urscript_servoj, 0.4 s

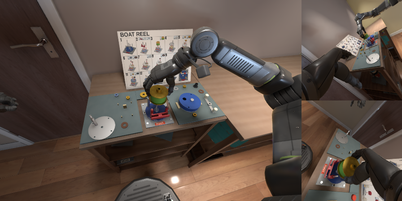R joints 97 53 -69 111 105 -72 -19, 452 -131 146, 3 0 -100, 22 97 0, 63, tips 15 7 124, 23 87 125, 6 85 125, -10 43 56, -22 42 51. L joints 88 100 -71 108 154 -62 -68, 389 345 186, 21 -45 -87, -37 78 -50, 96, tips 15 12 123, 21 -106 124, 4 -106 125, -13 -107 122, -28 -104 102. Torso joints 181. Base. Head -13 40. Camera 157 -18 459, 63 -17 -76, -22 -97 4
servoj([1.6878, 0.9219, -1.2120, 1.9426, 1.8324, -1.2503, -0.3299]) # right
rq_move(87) # right
set_thumb([0.015, 0.007, 0.124]) # right
set_index([0.023, 0.087, 0.125]) # right
set_middle([0.006, 0.085, 0.125]) # right
set_ring([-0.010, 0.043, 0.056]) # right
set_little([-0.022, 0.042, 0.051]) # right
servoj([1.5411, 1.7421, -1.2391, 1.8930, 2.6838, -1.0829, -1.1907]) # left
rq_move(0) # left
set_thumb([0.015, 0.012, 0.123]) # left
set_index([0.021, -0.106, 0.124]) # left
set_middle([0.004, -0.106, 0.125]) # left
set_ring([-0.013, -0.107, 0.122]) # left
set_little([-0.028, -0.104, 0.102]) # left
set_torso([0.181])
set_base([0.000, 0.000, 0.0000])
set_head([-0.2266, 0.6973])

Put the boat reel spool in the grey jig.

servoj([1.6781, 0.9319, -1.2147, 1.9624, 1.8126, -1.2365, -0.3270]) # right
rq_move(127) # right
set_thumb([0.015, 0.019, 0.124]) # right
set_index([0.023, 0.082, 0.125]) # right
set_middle([0.006, 0.078, 0.124]) # right
set_ring([-0.011, 0.043, 0.056]) # right
set_little([-0.021, 0.042, 0.051]) # right
set_head([-0.2296, 0.6972])
